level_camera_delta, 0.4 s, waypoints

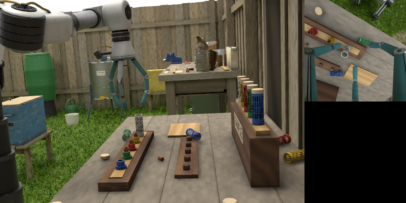R -91 188 1175, 4 100 0, 17 -1 99, 85, tips 0 -49 200, 42 24 200, -42 24 200. Base. Camera 1119, -1 16 99, 100 7 0

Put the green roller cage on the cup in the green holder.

R480501521504578498501t500500500i500500500m500500500 B500500500
